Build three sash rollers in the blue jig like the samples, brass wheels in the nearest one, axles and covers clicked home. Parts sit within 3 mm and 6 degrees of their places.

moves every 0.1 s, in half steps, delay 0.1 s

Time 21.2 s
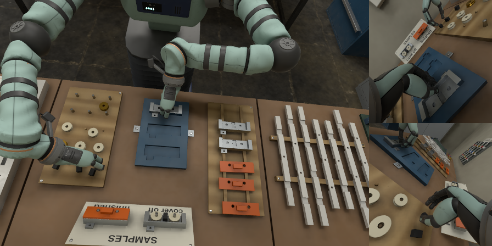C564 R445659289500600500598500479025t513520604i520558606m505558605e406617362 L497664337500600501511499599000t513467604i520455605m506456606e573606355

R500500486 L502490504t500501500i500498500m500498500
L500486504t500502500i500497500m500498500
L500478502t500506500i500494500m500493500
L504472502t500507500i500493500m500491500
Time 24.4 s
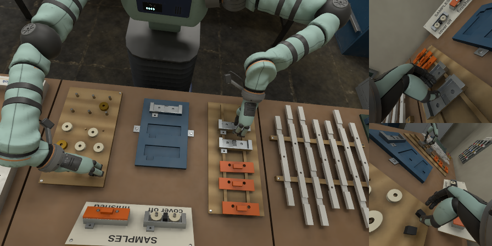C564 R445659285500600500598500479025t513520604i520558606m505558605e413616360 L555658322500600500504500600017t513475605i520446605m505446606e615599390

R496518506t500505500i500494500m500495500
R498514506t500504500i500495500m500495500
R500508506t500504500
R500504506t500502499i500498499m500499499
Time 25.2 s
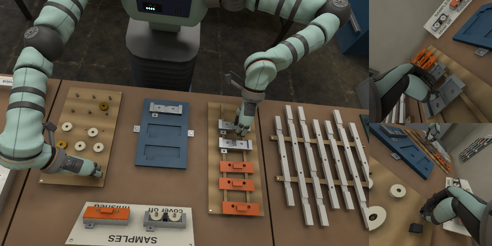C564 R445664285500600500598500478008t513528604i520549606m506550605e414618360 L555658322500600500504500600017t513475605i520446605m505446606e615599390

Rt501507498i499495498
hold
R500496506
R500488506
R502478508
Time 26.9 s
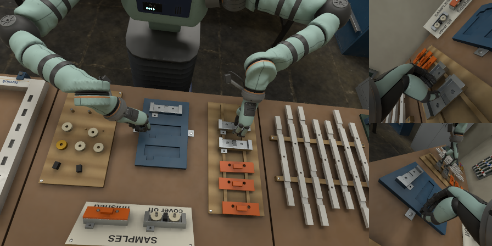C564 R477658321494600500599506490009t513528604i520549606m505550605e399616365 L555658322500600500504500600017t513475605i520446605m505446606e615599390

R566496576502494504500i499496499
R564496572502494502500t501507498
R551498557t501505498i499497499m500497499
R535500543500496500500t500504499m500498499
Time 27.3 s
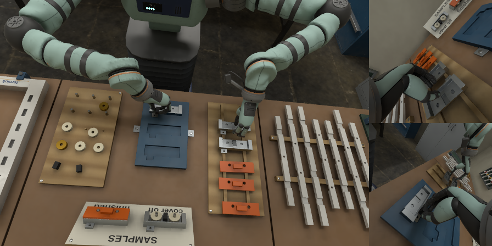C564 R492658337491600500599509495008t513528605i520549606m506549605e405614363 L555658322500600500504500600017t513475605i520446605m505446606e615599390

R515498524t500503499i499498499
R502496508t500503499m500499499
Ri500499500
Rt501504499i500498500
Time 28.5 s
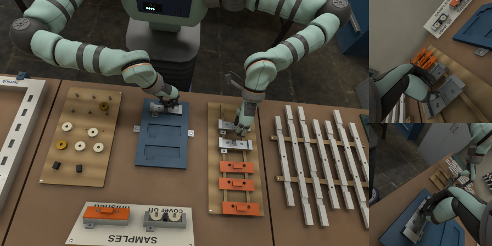C564 R497658342491600500600509496009t513528605i521548606m505549605e408614361 L555658322500600500504500600017t513475605i520446605m505446606e615599390

Rt500502499
hold
Rt501505499
Rt501509498i499496499m500497499
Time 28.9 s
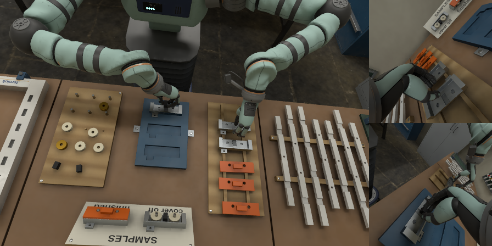C564 R497658342491600500600509496009t513527604i520548605m505549605e408614361 L555658322500600500504500600017t513475605i520446605m505446606e615599390

Rt501510497
hold
Rt501507498
Rt500505499
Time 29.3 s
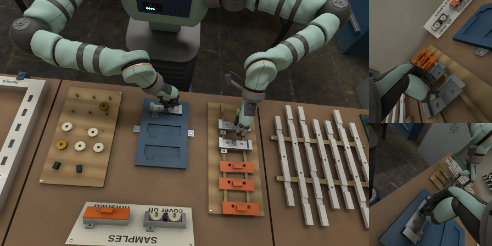C564 R497658342491600500600509496008t513529604i520549606m505549605e408614361 L555658322500600500504500600017t513475605i520446605m505446606e615599390

hold
Ri500496499
Rt501505499i500497499m500498499
Rt501504499i500498500
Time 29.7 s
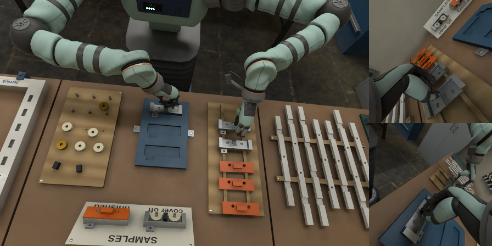C564 R497658342491600500600509496008t513528605i520548606m505549605e408614361 L555658322500600500504500600017t513475605i520446605m505446606e615599390

Rt500503499m500499499
Rm500499500
R500504502500500504500t500502499
R504518502502500512500i500499499m500499500
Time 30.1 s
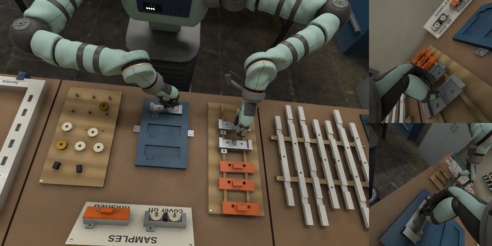C564 R497658342491600500600509496009t513527605i520549606m506549605e408614361 L555658322500600500504500600017t513475605i520446605m505446606e615599390

R506524502504498516500
R506518502502498516500
R504508502500500510500t501504499i499498499
R502500502t501508498i499496499m500497499
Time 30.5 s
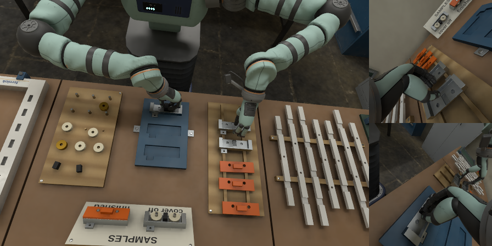C564 R498663342481598502598519498010t513527604i520549606m506549605e413613360 L555658322500600500504500600017t513475605i520446605m505446606e615599390

R502498504t501509498
R500498504500500498500t501509498m499496498
R498498502500500490500
R494500502499500478500t501506499m499497499
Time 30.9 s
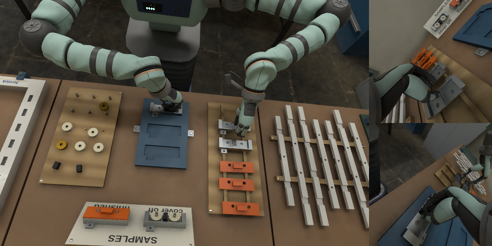C564 R498663342479598502598521497008t513528604i520548606m506549605e414613359 L555658322500600500504500600017t513475605i520446605m505446606e615599390

R490500504499500472500t501505499i499497499m500498499
R488500504499500476500t500504499i500498499m500499500
R492500502498500484500t500503499
Rm501500500
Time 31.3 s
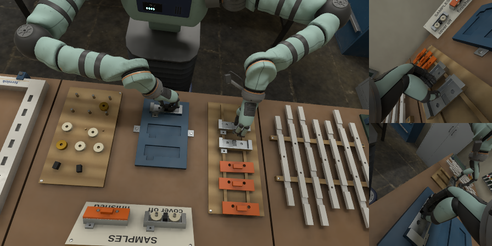C564 R497664342496600501600504497009t513527605i520548606m505549605e406620363 L555658322500600500504500600017t513475605i520446605m505446606e615599390

hold
Rt500502500i499498500
hold
Rt500501500i500499500 L498502502t500494500i500505500m500506500
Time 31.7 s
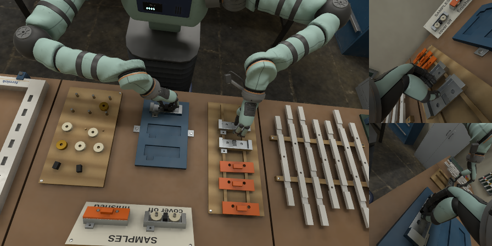C564 R497664342499600501600501497009t513527605i521548605m506549605e405621363 L555658322500600500504500600017t513475605i520446605m505446606e615599390

R498500502t500501500i500500499 L498510504
Rt500499499i500501499m500501500 L500514504i500506500m500506500
Rt500498500i500502500m500502500 L498514502t500495500i500506500m500506499
R498494502t500497500i500503500m500503500 L498510502t500495500i500506500m500506500
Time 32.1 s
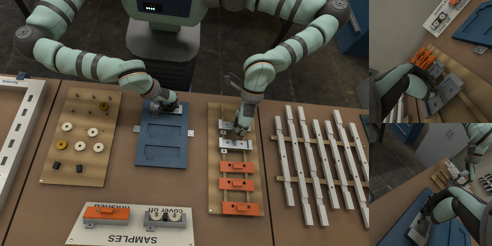C564 R497664342499600501600501497010t513526605i520549606m506549605e405621363 L555660323500600500504500600008t513471605i520450606m505450606e615600390

R498488502t500497500i500503500m500504500 L498506502t500495500i500506500m500506500
R498478504t500494500i500508500m500507500 Li499503499m500501499
R498470504t500496500 Lt501492497i498504498m500503497
R500474502m499504500 Lt502485494i498506497m499505496
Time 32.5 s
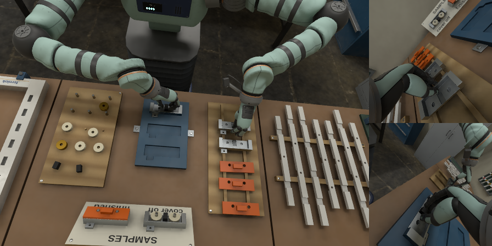C564 R497662342499600501600501497018t513523605i520553605m506554605e405620363 L555662322500600500504500600000t512468605i521455606m505455606e615601390

R500486502 Lt502481491i498507496m499508496
Li499506497
R498496502 Lt503480492i498508497m500509497
hold
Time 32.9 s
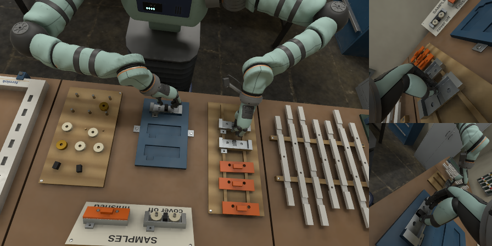C564 R497659342499600501600501497025t513520605i520558605m505558605e405618363 L555662322500600500504500600000t512467604i520457606m505456605e615601389

R488496496 L498490502
R468494481500502500500 L498480502
R445494467500504500500 L484468502
R423496452500504500500 L458458499498500502500
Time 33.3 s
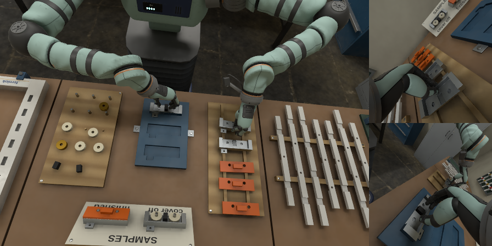C564 R496659341499600501600501497025t513520605i520558605m505558605e403618364 L555661322500600500504500600000t512468605i520458605m506457606e615600390

R411496444500506500500 L430462496e467494451
R409496442500508500500 L406478496
R409498442500508500500 L390490493
R411500444500508500500 L388496493
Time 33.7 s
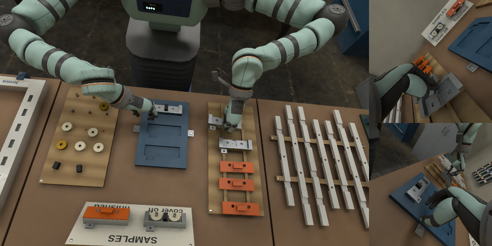C564 R479658330500600501600500493025t513520605i520558605m505558605e394618369 L544654322499600499504501600000t512468605i520458605m506457606e608599380

R411496442498506500500 L388496495498500502500
R411496444498506500500 L388496495
R411496444498508500500 L388498495
R411498444498508502500 L390500495
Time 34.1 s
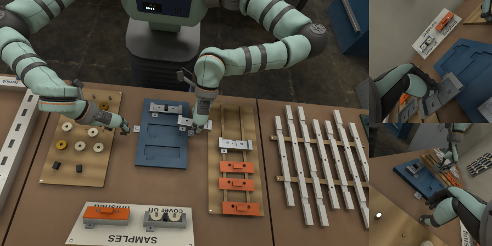C564 R459658317500600501599500488025t513520605i520558605m505558605e388619372 L520654320499600499504501600000t512468605i520458605m506457606e590602363

R411496444500508502500 L408510496
R413496442500508502500 L440526497498500502500
R415496442498508502500 L470526499i499506498m498509495
R417496442498506502500
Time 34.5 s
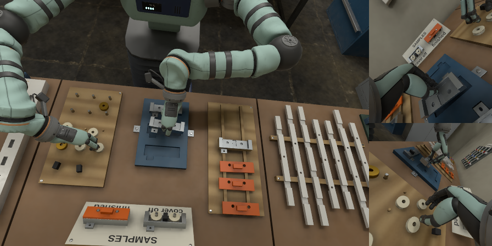C564 R439658304501600501598499482025t513520605i520558605m505558605e389618372 L498657318499600499504501600000t512468605i520458605m506457606e572605355

R427498450498506502500 L502500504500500502500
R445502463
R468502479
R490500496500502502500
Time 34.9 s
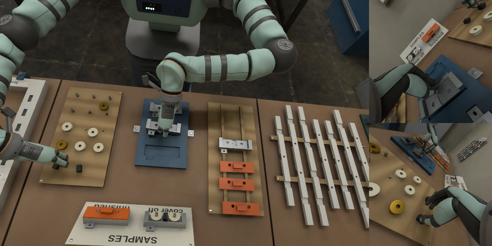C564 R420659290501600501597499478025t513520605i520558605m505558605e399616365 L495660318498600498504502600000t512467605i521458606m506457606e571607354

R500496504
R502496506 L502494502
hold
L502500502498498500500
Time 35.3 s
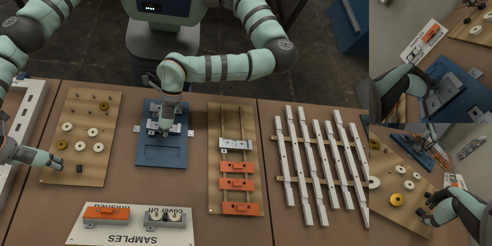C564 R419659289501600501597499477025t513520605i520558605m505558605e402615364 L495660318498600498504502600000t512467605i521458606m505457606e571607354

L502506502494492498500
L502506502492490496500
L502504502
L502502502
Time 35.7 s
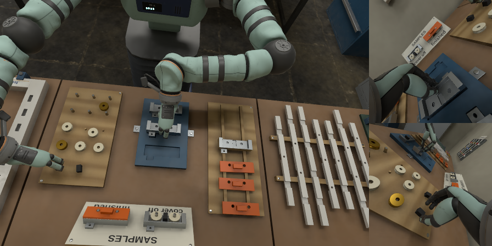C564 R419659289500600501597500477025t513520605i520558605m505558605e402615364 L496661318499600495499505600000t512467605i521458606m505457606e570607354

L504500504
L506498506
L506496506
L504498504502500498500
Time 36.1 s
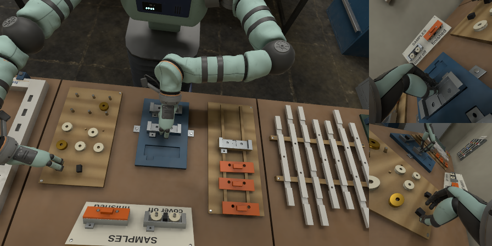C564 R419659289500600501597500477025t513520605i520558605m505558605e402615364 L496662318500600494499506600000t513467605i521458606m505457606e570608354

L502502502506500496500
L500504500508500494500
L498504500508500496500
L500502500506500498500
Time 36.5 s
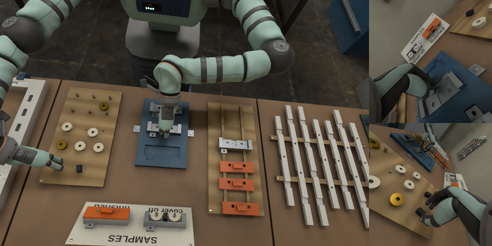C564 R419659289500600501597500477025t513520605i520558605m505558605e402615364 L496663318502600498499502600000t513467605i521457606m506457606e569607354

hold
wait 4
L504496502
hold
hold
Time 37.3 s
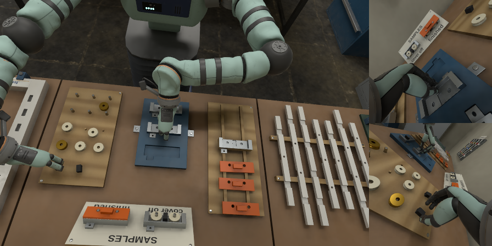C564 R419659289500600501597500477025t513520605i520558605m505558605e402615364 L496664318503600501499499600000t513467605i521457606m506457606e568608353

hold
R502506506t500505500i500496500m500498500 Lt502484494i498505498m499507496
R502514506t500507500i500494500m500495500 Lt501495499i499502500m500502499
R502516506500502500500t500507500 Lt500501500i500499500m500499500
R504514506t500506500i500494500m500495500 L502494502t500501500
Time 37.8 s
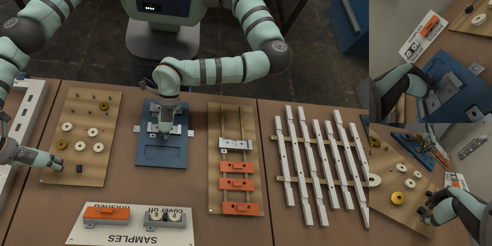C564 R418661289500600501597500477022t513522605i520557606m505557605e402616364 L496664318503600501499499600000t513467605i521457606m505456606e568608354

R504508506t500502500i500499500m500499500 L502490502t500501500i500498501m500498500
R504502506t500506498i499497499m500498499 L502486502t500502499i500497500m500498499
Rt500501500i500498500m500497500 L502480504t500505499i499493500m500494500
Rt500502499i500499500m501500500 L502474504t500508499i500490500m500491500
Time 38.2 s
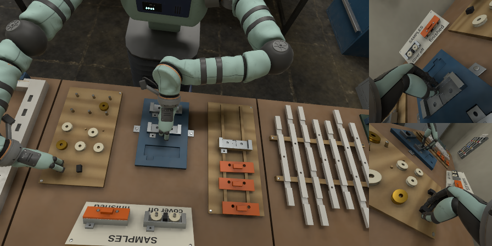C564 R419664289501600501597500476011t513528605i520551605m505552605e403618364 L496663318503600501499499600003t513470605i521455606m506454606e568607354

Rt500505498i500497499m500498499 L500480502t500506500i500492500
Rt501509497i499496498m500498498 Lt500502500m500496500
Rm499497499 Li500499499
hold
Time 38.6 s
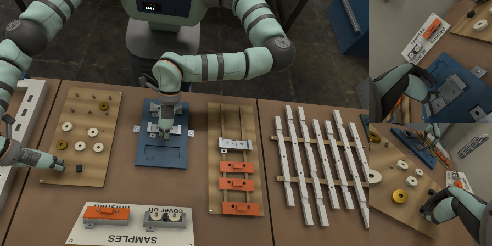C564 R419664289501600501597500476008t513530604i520550605m505552605e403618364 L496659318503600501499499600018t513476605i520446606m506446606e568605354

Rm500497499
hold
R502490508 L512490500
R502482508 L532480497500502500500
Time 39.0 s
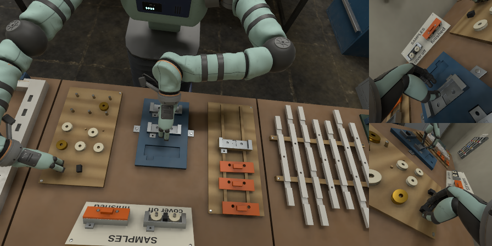C564 R419664289501600501597500476008t513530604i520550605m505551605e403618364 L496659318503600501499499600017t513475605i520446605m506446606e568605354

R516472512 L560478489500502502500
R540464521500498502500e472490511 L588486484500502502500
R565468532500496502500 L606492482500502502500e587498540
R587482542500494502500 L610496481500502502500
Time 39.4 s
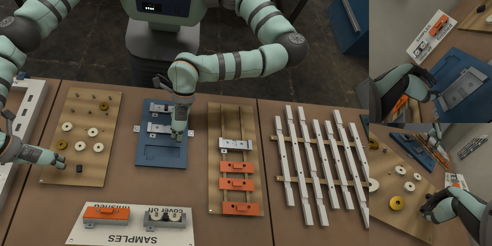C564 R422659291500600501597501477008t513530604i520550605m505551605e398616366 L508656315502600501500499600017t513475605i520446605m506446606e580604358

R597492546500492502500 L610496481500504502500
R599498546500492502500 L608498481
R601498546502492502500 L609498479500502500500
R601498544502492502500 L606498480500502502500
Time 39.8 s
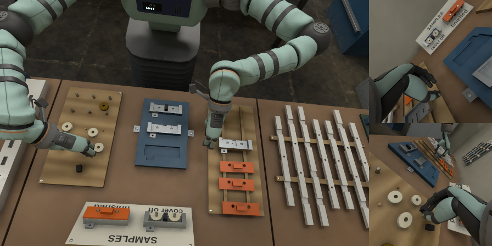C564 R442658300497600500598503482008t513530604i520550605m505551605e393617369 L532656310501600501503499600017t513475605i520446605m506446606e599603370

R601496544502492502500 L594500484498502502500
R601496546500492502500e532494481 L572504488
R599498546500494502500 L544504493
R597496544502494502500 L518500498500500500500
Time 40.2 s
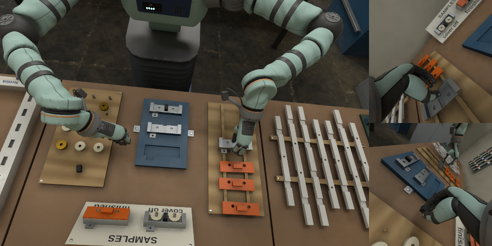C564 R464658309494600501599506487008t513530604i520550605m505551605e398616366 L553657306499600500504500600017t513475605i520446605m506446606e609603380

R597496544502492502500
R597498544500492500500
R585498540500494500500
R565498532
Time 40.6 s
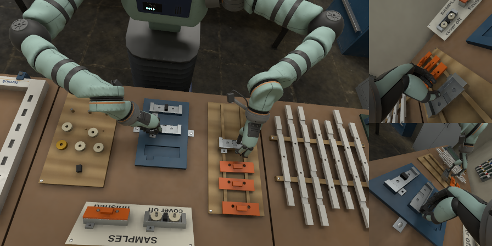C564 R486658318492600501599508493008t513530604i520550605m505551605e408615361 L555657306499600500504500600017t513475605i520446605m506446606e610603382

R540498521500498500500
R514498510
R500498504
hold
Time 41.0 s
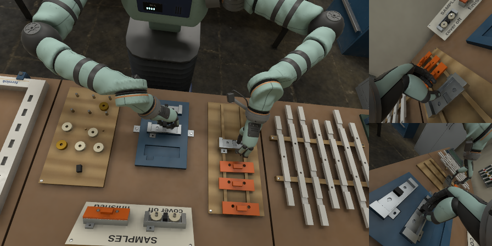C564 R496658323492600501599509495008t513530604i520550605m505551605e414615360 L555657306499600500504500600017t513475605i520446605m506446606e610603381

hold
L498498502
hold
hold
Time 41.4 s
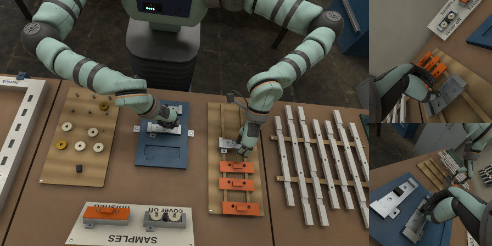C564 R496658323492600501600508495008t513530604i520550605m505551605e414615360 L555658306499600500504500600017t513475605i520446605m506446606e610603381

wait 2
R500512502498506506500
R500526502496510512500
R502522502498506514500
R502512502500502514500
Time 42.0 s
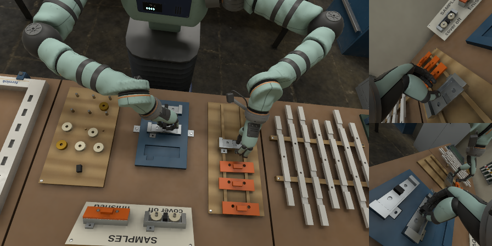C564 R496660323489599501599511492008t513530604i520550605m505551605e415615359 L555658306499600500504500600017t513475605i520446605m506446606e610603381

R502504502
R502498504
R502496504500500498500
R500498502500500494500
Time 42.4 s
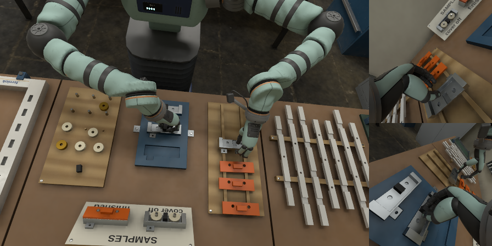C564 R497663323481598501598519490008t513530604i520550605m505551605e418614359 L555658306499600500504500600017t513475605i520446605m506446606e610603381

R496500502498500484500
R492500504499500474500
R490500504499500474500
R490502502498500480500
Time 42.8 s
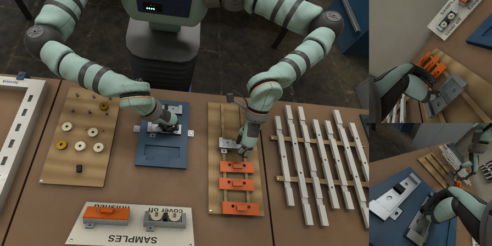C564 R497664323489599500599511490008t513530604i520550605m505551605e414618360 L555658306499600500504500600017t513475605i520446605m506446606e610603381

R494500502500500488500
R498498502500500496500
hold
hold
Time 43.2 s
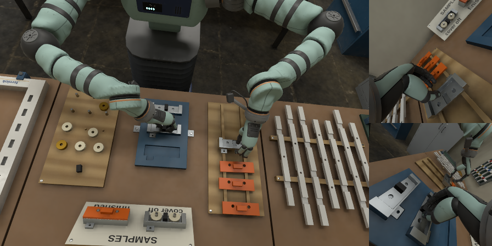C564 R496664323502600500599498489008t513530604i520550605m505551605e410622362 L555658306499600500504500600017t513475605i520446605m506446606e610603381

Rt500503499i500498499m500498499 L496506502t500495500i500504500m500506500
R498500504t501500500i500500501m500499500 L492514502
Rt500499500i500501500m500501500 L494516502t500495500i500505500m500506500
R498498502t500498500i500502500m500502500 L496514504t500495500i500505500m500506499
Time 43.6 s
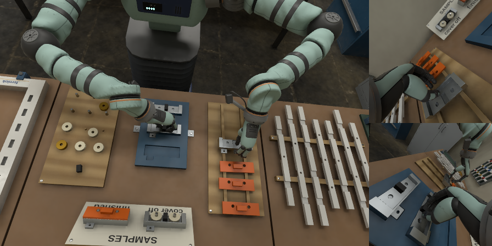C564 R496664323502600500599498489009t513530604i520551605m505552605e410622362 L554659306499600500504500600011t513473605i520449605m506450606e609604381

R498492502t500497500i500503500m500503500 L498510504t500495500i500505500m500506499
R498484502t500496500i500503500m500503500 L498504502t500495500i499505500m500506500
R498474502t500493500i500505500m500505500 Lt500495500i499505500m499500500
R498470502m500503500 Lt500496499i499501500m499502499
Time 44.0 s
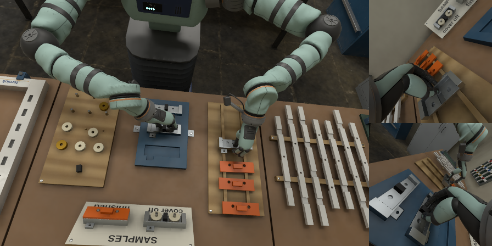C564 R496663323502600500599498489013t513528604i520553605m505554605e410621362 L554662306499600500504500600002t513468605i521453605m506455605e609605380

R498480502 Lt501489496i499504498m499505497
Rt500497500m500501500 Lt502484492i498507496m499509495
Lt502483492i498508496m499509495
Lt502483493i498509497m499510495
